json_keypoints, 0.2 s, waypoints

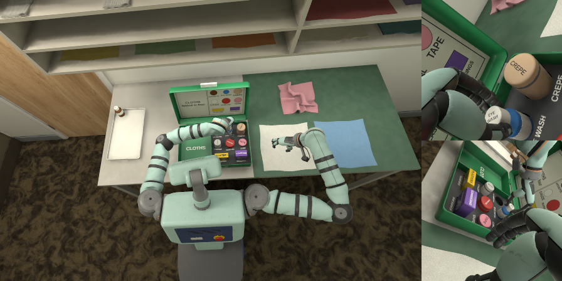R 367 -380 181, 0 0 -100, 46 89 0, 48, tips 13 9 104, 18 69 106, 3 70 105. L 545 -145 84, 0 0 -100, -86 50 0, 18, tips 13 -23 104, 18 -54 105, 3 -54 105. Base. Camera -11 -97 1209, 40 5 -92, -4 -100 -7
{"right": {"points": [367.5, -379.9, 301.3, 351.8, -410.2, 181.3, 382.9, -349.6, 181.3], "thumb": [12.8, 8.9, 104.2], "index": [17.8, 69.3, 105.6], "middle": [3.1, 70.1, 105.3]}, "left": {"points": [544.8, -145.5, 203.9, 528.8, -135.8, 83.8, 562.0, -155.2, 83.9], "thumb": [13.0, -23.1, 104.2], "index": [17.9, -53.7, 105.2], "middle": [3.1, -54.5, 104.7]}, "base": [0.0, 0.0, 0.000]}

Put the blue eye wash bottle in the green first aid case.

{"right": {"points": [367.7, -379.9, 301.3, 351.9, -410.3, 181.3, 383.1, -349.5, 181.3], "thumb": [12.9, 8.7, 104.2], "index": [17.8, 69.4, 105.6], "middle": [3.1, 70.2, 105.4]}, "left": {"points": [544.8, -145.4, 203.5, 528.0, -135.2, 83.4, 562.8, -155.5, 83.5], "thumb": [14.0, -22.1, 104.2], "index": [17.9, -55.7, 105.2], "middle": [3.1, -56.5, 104.7]}}
